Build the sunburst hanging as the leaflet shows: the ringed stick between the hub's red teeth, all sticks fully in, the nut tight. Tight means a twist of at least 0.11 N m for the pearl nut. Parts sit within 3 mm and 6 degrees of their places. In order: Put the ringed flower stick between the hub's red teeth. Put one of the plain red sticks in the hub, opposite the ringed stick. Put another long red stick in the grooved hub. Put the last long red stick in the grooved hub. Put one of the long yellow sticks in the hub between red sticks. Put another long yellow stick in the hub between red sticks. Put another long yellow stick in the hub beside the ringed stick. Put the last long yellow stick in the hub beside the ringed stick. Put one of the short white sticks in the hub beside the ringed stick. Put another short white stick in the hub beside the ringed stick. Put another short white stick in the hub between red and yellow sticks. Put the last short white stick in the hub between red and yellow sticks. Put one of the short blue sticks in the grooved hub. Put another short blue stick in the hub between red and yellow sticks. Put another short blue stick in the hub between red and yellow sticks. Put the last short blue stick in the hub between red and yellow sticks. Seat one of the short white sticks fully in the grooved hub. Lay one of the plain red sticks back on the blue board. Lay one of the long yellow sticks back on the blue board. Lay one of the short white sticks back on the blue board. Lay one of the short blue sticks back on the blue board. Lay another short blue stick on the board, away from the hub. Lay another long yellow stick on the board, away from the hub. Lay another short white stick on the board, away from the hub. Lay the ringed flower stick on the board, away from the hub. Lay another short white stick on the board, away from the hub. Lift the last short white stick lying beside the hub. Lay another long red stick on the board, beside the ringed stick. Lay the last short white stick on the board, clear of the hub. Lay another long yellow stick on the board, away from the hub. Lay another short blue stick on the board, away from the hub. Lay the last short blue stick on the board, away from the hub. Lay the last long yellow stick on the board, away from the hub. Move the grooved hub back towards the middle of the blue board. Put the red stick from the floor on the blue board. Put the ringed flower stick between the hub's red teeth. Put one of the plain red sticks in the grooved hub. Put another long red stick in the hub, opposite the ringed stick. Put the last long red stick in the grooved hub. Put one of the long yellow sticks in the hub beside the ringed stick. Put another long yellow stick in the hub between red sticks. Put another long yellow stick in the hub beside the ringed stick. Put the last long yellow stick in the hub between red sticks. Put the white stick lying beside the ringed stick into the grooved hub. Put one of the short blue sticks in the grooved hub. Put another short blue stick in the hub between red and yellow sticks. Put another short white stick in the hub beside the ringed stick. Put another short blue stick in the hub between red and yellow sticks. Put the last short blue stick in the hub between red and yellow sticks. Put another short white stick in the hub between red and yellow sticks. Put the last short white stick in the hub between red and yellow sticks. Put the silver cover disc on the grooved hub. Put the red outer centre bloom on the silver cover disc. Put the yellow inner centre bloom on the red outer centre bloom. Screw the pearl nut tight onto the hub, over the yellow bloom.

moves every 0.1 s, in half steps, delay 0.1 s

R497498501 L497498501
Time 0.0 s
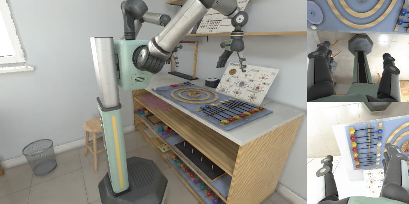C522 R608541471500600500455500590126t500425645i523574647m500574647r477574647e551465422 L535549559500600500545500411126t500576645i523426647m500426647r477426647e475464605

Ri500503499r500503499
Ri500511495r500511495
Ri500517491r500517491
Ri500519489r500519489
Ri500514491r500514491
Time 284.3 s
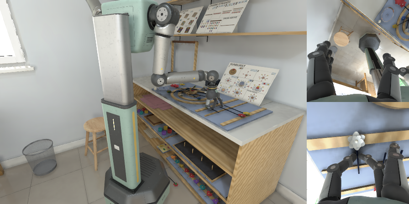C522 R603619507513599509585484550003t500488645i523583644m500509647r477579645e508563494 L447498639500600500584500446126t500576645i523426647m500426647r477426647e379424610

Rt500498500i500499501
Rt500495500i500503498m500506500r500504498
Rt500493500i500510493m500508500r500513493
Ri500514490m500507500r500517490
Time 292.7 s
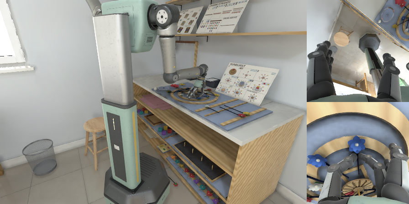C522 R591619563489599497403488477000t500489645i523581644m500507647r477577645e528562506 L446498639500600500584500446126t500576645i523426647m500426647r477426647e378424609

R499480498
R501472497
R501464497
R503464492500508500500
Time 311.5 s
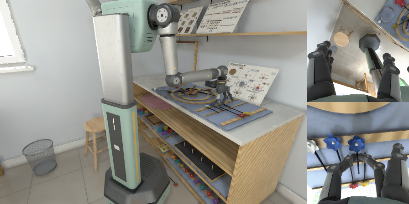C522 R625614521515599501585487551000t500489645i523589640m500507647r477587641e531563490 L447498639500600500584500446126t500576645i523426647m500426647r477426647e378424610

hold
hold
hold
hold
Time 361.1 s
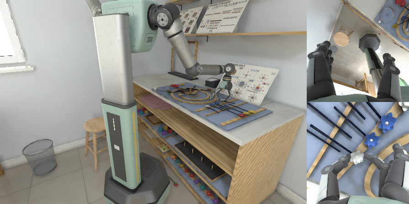C522 R632615534491599494405494530030t500475645i523587640m500523646r477590639e564550507 L447498639500600500584500446126t500576645i523426647m500426647r477426647e378424609

R497510499
R498504496
R499500498
hold
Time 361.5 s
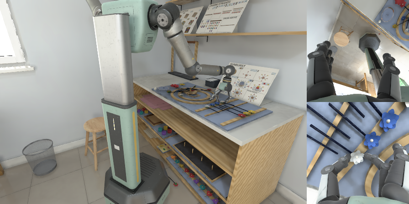C522 R632618535490599494405493530030t500475645i523587640m500523646r477590639e563550509 L447498639500600500584500446126t500576645i523426647m500426647r477426647e378424609

hold
hold
hold
hold
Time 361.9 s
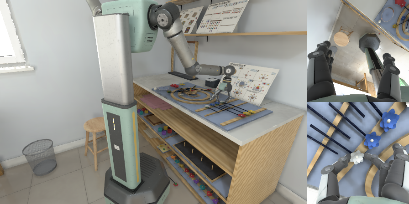C522 R632618535490599494405493530030t500475645i523587640m500523646r477590639e563550509 L447498639500600500584500446126t500576645i523426647m500426647r477426647e378424609

R497498499
hold
hold
hold
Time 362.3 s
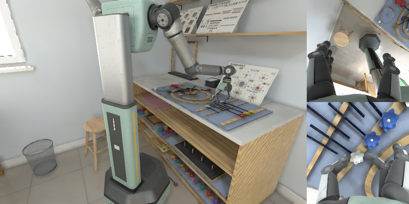C522 R632618535490599494405493530030t500475645i523587640m500523646r477590639e563550509 L447498639500600500584500446126t500576645i523426647m500426647r477426647e378424609

hold
hold
hold
hold
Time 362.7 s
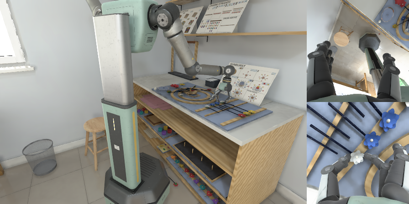C522 R632618535490599494405493530030t500475645i523587640m500523646r477590639e563550509 L447498639500600500584500446126t500576645i523426647m500426647r477426647e378424609

hold
hold
hold
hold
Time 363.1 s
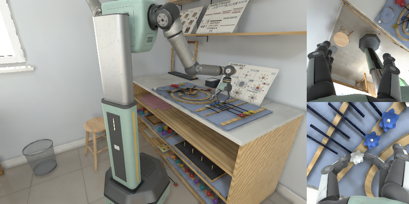C522 R632618535490599494405493530030t500475645i523587640m500523646r477590639e563550509 L447498639500600500584500446126t500576645i523426647m500426647r477426647e378424609

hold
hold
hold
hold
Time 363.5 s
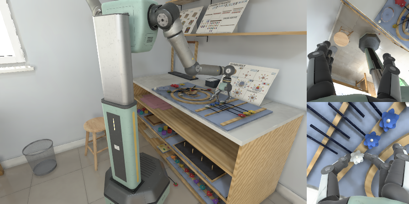C522 R632618535490599494405493530030t500475645i523587640m500523646r477590639e563550509 L447498639500600500584500446126t500576645i523426647m500426647r477426647e378424609

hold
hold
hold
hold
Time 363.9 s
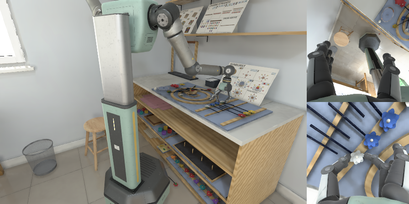C522 R632618535490599494405493530030t500475645i523587640m500523646r477590639e563550509 L447498639500600500584500446126t500576645i523426647m500426647r477426647e378424609

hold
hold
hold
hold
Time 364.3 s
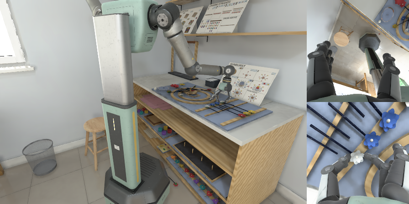C522 R632618535490599494405493530030t500475645i523587640m500523646r477590639e563550509 L447498639500600500584500446126t500576645i523426647m500426647r477426647e378424609

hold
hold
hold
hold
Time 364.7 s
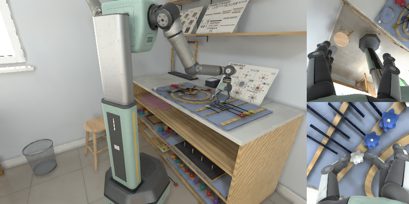C522 R632618535490599494405493530030t500475645i523587640m500523646r477590639e563550509 L447498639500600500584500446126t500576645i523426647m500426647r477426647e378424609

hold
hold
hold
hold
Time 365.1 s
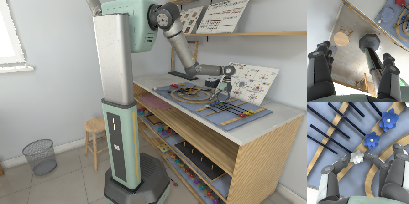C522 R632618535490599494405493530030t500475645i523587640m500523646r477590639e563550509 L447498639500600500584500446126t500576645i523426647m500426647r477426647e378424609

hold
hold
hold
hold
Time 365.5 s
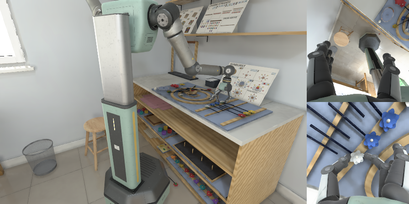C522 R632618535490599494405493530030t500475645i523587640m500523646r477590639e563550509 L447498639500600500584500446126t500576645i523426647m500426647r477426647e378424609

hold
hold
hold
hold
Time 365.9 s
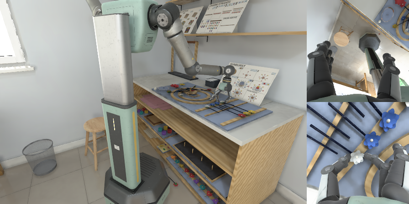C522 R632618535490599494405493530030t500475645i523587640m500523646r477590639e563550509 L447498639500600500584500446126t500576645i523426647m500426647r477426647e378424609

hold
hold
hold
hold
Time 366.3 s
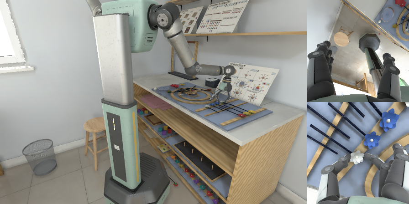C522 R632618535490599494405493530030t500475645i523587640m500523646r477590639e563550509 L447498639500600500584500446126t500576645i523426647m500426647r477426647e378424609

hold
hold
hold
Rt500503499m500495499r500503498
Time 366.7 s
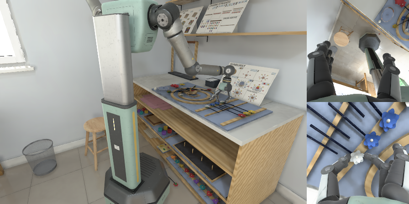C522 R632618535490599494405493530030t500475645i523587640m500523646r477590639e563550509 L447498639500600500584500446126t500576645i523426647m500426647r477426647e378424609

Rt500501500m500499500r500501499
Rt500499500m500501500r500501500
hold
Rt500498500m500501500r500499501
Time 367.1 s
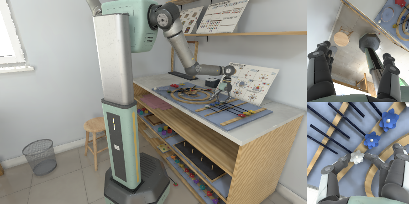C522 R632618535490599494405493530032t500475645i523587640m500524647r477591639e563550509 L447498639500600500584500446126t500576645i523426647m500426647r477426647e378424609

Rm500501500r500499501
Rt500496500m500503500
Rt500492500i500506497m500506500r500505497
Rt500493500i500510493m500506500r500509493
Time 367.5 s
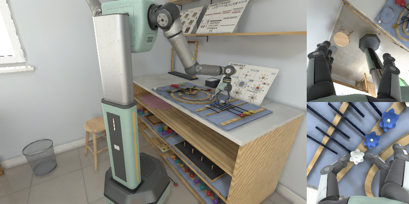C522 R632618535490599494405493530036t500472645i523587640m500526647r477590640e563550509 L447498639500600500584500446126t500576645i523426647m500426647r477426647e378424609

Rt500496500i500511492r500509493
Ri500505496r500508493
Rr500506495
hold
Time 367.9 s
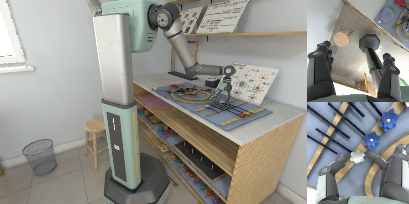C522 R632618535490599494405493530046t500467645i523595635m500531647r477599632e563550509 L447498639500600500584500446126t500576645i523426647m500426647r477426647e378424609

Ri500504497
Ri500504497
R499494498i500504497
R497486499i500504496
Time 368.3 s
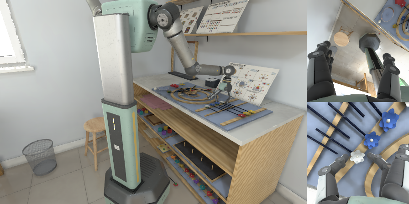C522 R632618535490599494405493530046t500467645i523599632m500531647r477602629e563550509 L447498639500600500584500446126t500576645i523426647m500426647r477426647e378424609

R498478501500496500500
R498472505500484500500
R496470522501450502500
R493474535501426502500
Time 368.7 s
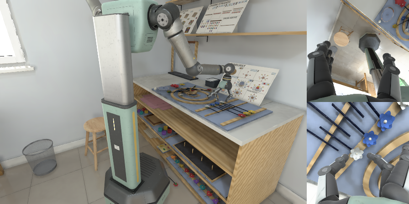C522 R631612537492599492401493512046t500467645i523602629m500531647r477602629e564550505 L447498639500600500584500446126t500576645i523426647m500426647r477426647e378424609

R493484526503450501500
R496494509503484501500
hold
R499498498500500500500
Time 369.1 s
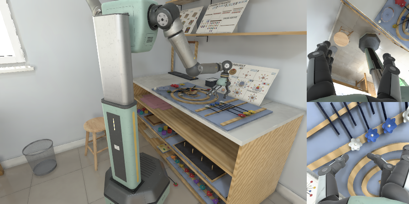C522 R631610541493599491401492489046t500467645i523602629m500531647r477602629e564551504 L447498639500600500584500446126t500576645i523426647m500426647r477426647e378424609

hold
hold
hold
hold
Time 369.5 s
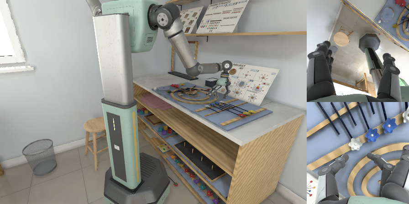C522 R631610541493599491401492489046t500467645i523602629m500531647r477602629e564551504 L447498639500600500584500446126t500576645i523426647m500426647r477426647e378424609

R500494500500496500500t500502500m500498500
R499488503500490500500t500506500m500494500
R497484508500482500500t500509500m500491500
R497486511501474502500t500512500m500489500
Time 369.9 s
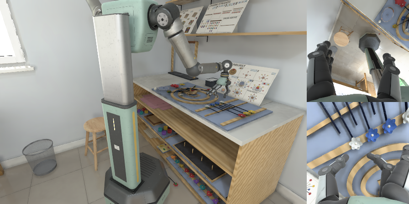C522 R631608542494599490402492482037t500471645i523602629m500526647r477602629e564550503 L447498639500600500584500446126t500576645i523426647m500426647r477426647e378424609

R497490515503464501500t500506500m500495500
R496494522503454501500t500509497i500498502m500487496r500499501
R494498528501444502500t500502500i500501500m500498500r500500499
R492498533501436502500t500504500m500497500
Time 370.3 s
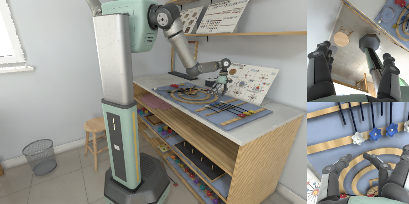C522 R630607546496599489411491455020t500479644i523602629m500517645r477602630e563551505 L447498639500600500584500446126t500576645i523426647m500426647r477426647e378424609

R492500538501426502500t500508498i500498502m500490497r500499500
R493500539501418502500t500500501i500499500m500500501r500502498
R493498544501414502500t500502500m500498500
R491498545501410502500t500499501i500502498m500505502
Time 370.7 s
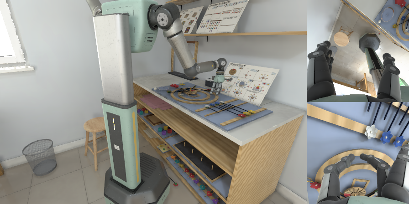C522 R629607556501599488458490410013t500483645i523600632m500513646r477598633e560552508 L447498639500600500584500446126t500576645i523426647m500426647r477426647e378424609

R492498547501408502500i500504496r500503498
R491498545501408502500i500504496
R491498545501410502500r500504496
R491498545501410502500i500504496r500503497
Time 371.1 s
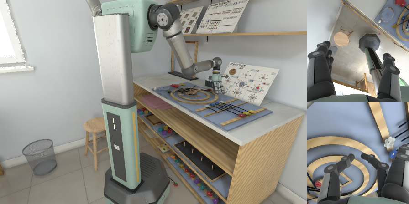C522 R627607565507599490519489402015t500483645i523599632m500516646r477600632e557553511 L447498639500600500584500446126t500576645i523426647m500426647r477426647e378424609

R494498546501408502500i500504496
R494498546500408500500
R493498544498408501500
R491500545498408501500
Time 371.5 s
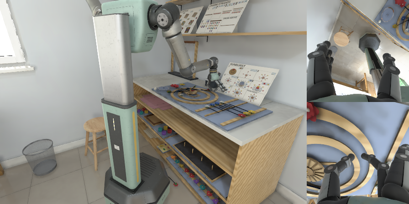C522 R626607576512599495577488438016t500483645i523599632m500516646r477603629e555553515 L447498639500600500584500446126t500576645i523426647m500426647r477426647e378424609

R491500545500410500500
R493498544502408499500
R493498544502408499500
R491500545499408498500
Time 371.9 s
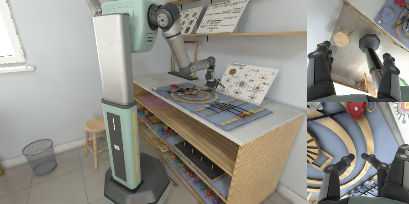C522 R624607588513599504598487512016t500483645i523599632m500516646r477603629e555551519 L447498639500600500584500446126t500576645i523426647m500426647r477426647e378424609

R493498544501410497500e523478524
R495498543502410499500e529474526
R494496541502412499500
R495498539502418499500
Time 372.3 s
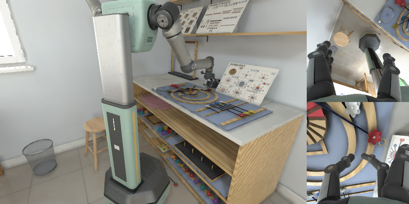C522 R623607597510599510574486566016t500483645i523599632m500516646r477603629e560547524 L447498639500600500584500446126t500576645i523426647m500426647r477426647e378424609

R496498536502428499500
R496498531502436499500
R497502524502444499500
R497508520503454501500
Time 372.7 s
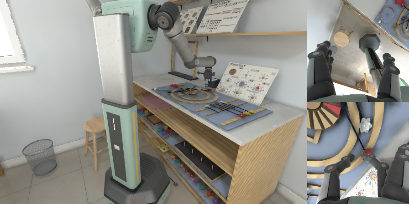C522 R622607605505599514529485595016t500483645i523599632m500516646r477603629e566539529 L447498639500600500584500446126t500576645i523426647m500426647r477426647e378424609

R498512514503466501500
R499514512500474500500
R496512506500484500500
R499506503502492499500
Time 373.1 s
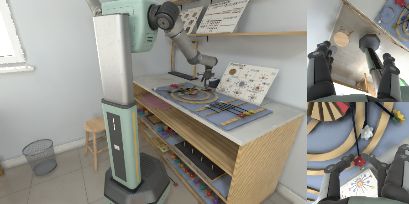C522 R622611609501599515504485599016t500483645i523599632m500516646r477603629e570534532 L447498639500600500584500446126t500576645i523426647m500426647r477426647e378424609

R499504498
hold
R498498496
hold
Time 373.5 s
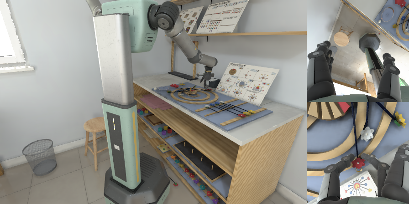C522 R622612609501599516502484599016t500483645i523599632m500516646r477603629e570534532 L447498639500600500584500446126t500576645i523426647m500426647r477426647e378424609

hold
hold
hold
hold
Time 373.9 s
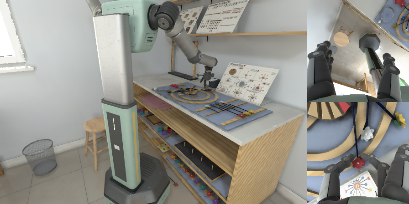C522 R622612609501599516503484599016t500483645i523599632m500516646r477603629e570534532 L447498639500600500584500446126t500576645i523426647m500426647r477426647e378424609

hold
hold
hold
hold
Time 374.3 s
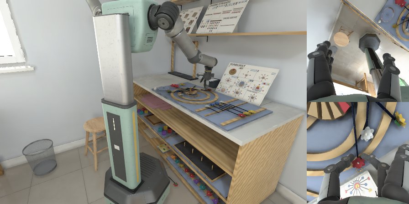C522 R622612609501599516503484599016t500483645i523599632m500516646r477603629e570534532 L447498639500600500584500446126t500576645i523426647m500426647r477426647e378424609

hold
hold
hold
hold
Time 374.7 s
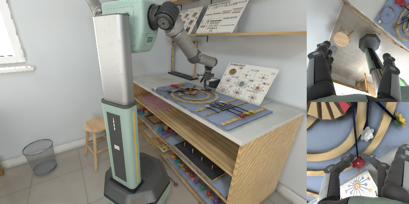C522 R622612609501599516503484599016t500483645i523599632m500516646r477603629e570534532 L447498639500600500584500446126t500576645i523426647m500426647r477426647e378424609

hold
hold
hold
hold
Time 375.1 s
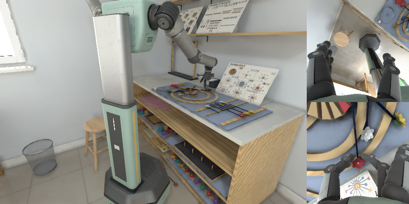C522 R622612609501599516503484599016t500483645i523599632m500516646r477603629e570534532 L447498639500600500584500446126t500576645i523426647m500426647r477426647e378424609

R499512498500498500500t500502500i500504497m500499500
R500524500t500505500m500496500
R500524500
R499520498t500505500m500496500
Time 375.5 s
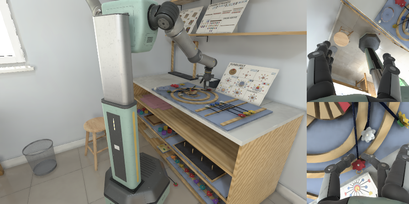C522 R622615609500599516502484599012t500485645i523602630m500514646r477603629e571532534 L447498639500600500584500446126t500576645i523426647m500426647r477426647e378424609

Rt500505500m500495500
R498500496t500505500
Rt500505500m500495500
Rt500503500m500499500
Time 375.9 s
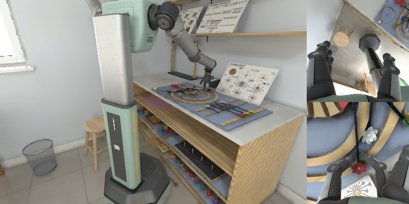C522 R622618609500599516502484599003t500490645i523603629m500510647r477603629e571532534 L447498639500600500584500446126t500576645i523426647m500426647r477426647e378424609

Rt500502499i500499501m500495498r500499501
Rt500505497i500495504m500490495r500495505
Ri500494505m500489495r500494505
Rt500506497i500494505r500494505
